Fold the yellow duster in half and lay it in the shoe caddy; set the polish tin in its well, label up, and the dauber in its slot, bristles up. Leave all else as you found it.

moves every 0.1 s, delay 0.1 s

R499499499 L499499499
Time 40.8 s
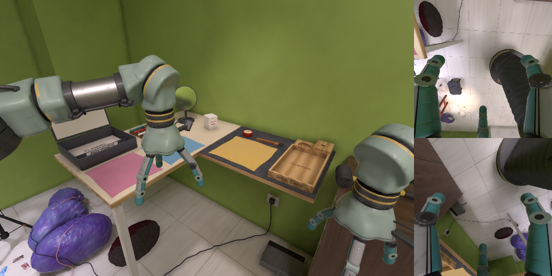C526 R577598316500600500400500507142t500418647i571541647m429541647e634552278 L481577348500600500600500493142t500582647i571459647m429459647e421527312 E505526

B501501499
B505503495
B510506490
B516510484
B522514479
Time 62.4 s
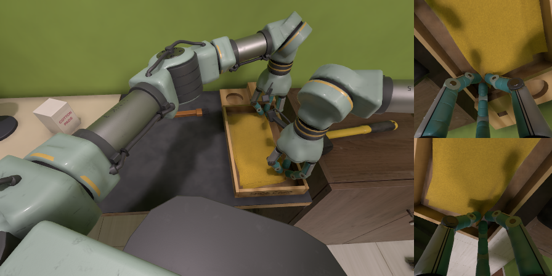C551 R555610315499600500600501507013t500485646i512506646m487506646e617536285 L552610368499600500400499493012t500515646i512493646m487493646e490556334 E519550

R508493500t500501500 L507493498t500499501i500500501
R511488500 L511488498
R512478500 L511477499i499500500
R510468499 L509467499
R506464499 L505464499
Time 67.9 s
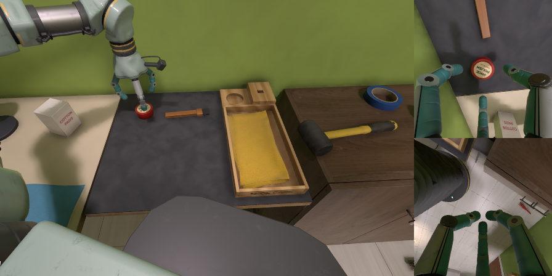C551 R601573282499600500600500507013t500486646i513507646m487507646e646522228 L452602374500600500543500410083t500550647i543475646m457475647e404535323 E519550

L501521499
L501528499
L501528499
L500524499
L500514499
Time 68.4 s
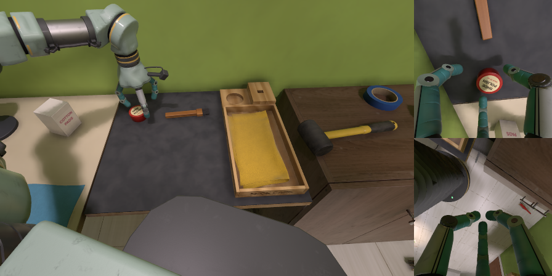C551 R601572282499600500600501507013t500486646i513507646m487507646e646522228 L453611374499600500543500410083t500550647i543475646m457475647e404540324 E519550

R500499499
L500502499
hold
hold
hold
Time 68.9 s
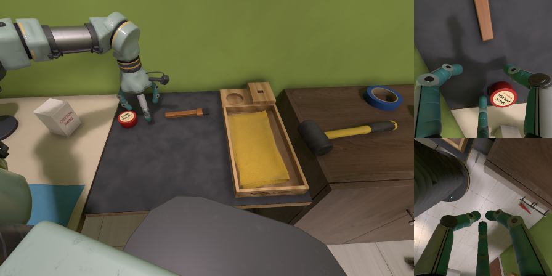C551 R601573283499600500600501507013t500486646i513507646m487507646e646522228 L453613374500600500543500410083t500550647i543475646m457475647e404541324 E519550

L499492498
L497485497
L491479492500500499500
L484478486
L475484478
L470492474
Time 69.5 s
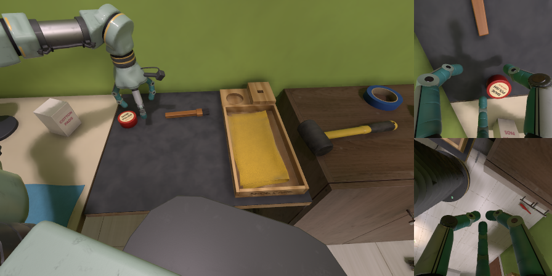C551 R601573282499600500600501507013t500486646i513507646m487507646e646522228 L449607371500600500543500410083t500550647i543475646m457475647e400538320 E519550

L472504475
L479513481
L488517488
L494517494
hold
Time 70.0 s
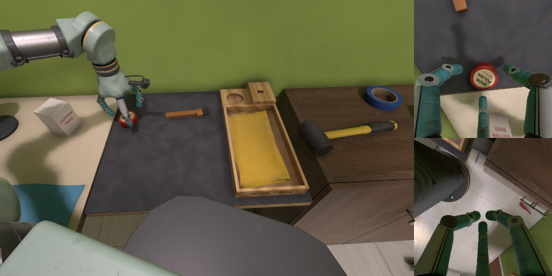C551 R601573283499600500600500507013t500486646i513507646m487507646e646522228 L441611364500600500543500410083t500550647i543475646m457475647e392541314 E519550

R500499499 L499506498
hold
hold
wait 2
Lt500492500i493504500m507504500
Lt500488500i490506500m510506500
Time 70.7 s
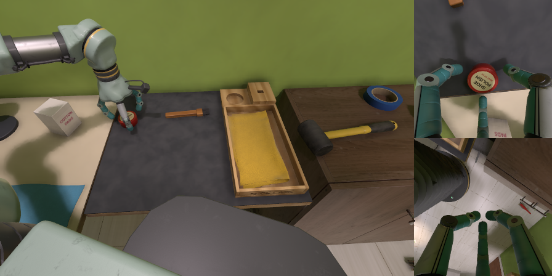C551 R601573283499600500600500507013t500486646i513507646m487507646e646522228 L441613364500600500543500410083t500550647i543475646m457475647e392542314 E519550

Lt500488500i490506500m510506500
Lt500488500i490506500m511506500
Lt500489500i490506500m511506500
Lt500496499i496502499m504503499
Lt500492497i490506496m510506496
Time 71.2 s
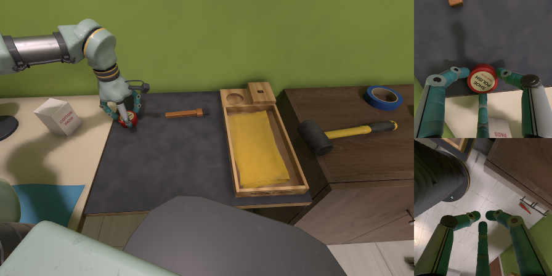C551 R601573283499600500600500507013t500486646i513507646m487507646e646522228 L441613364500600500543500410053t500534648i530482647m470483647e392542314 E519550

Lt500486494i482511492m517510492
L501495499t500484494i480512492m520511492
L502490499
L505482499
L507473500
L508469500
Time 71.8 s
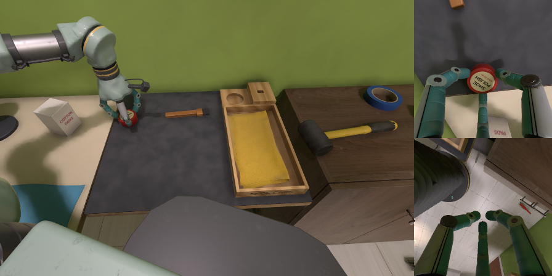C551 R601573283500600500600500507013t500486646i513507646m487507646e646522228 L442610364500600500543500410051t500533646i530483646m471483646e393540314 E519550

L507471500
L505478499
L503487499
hold
hold
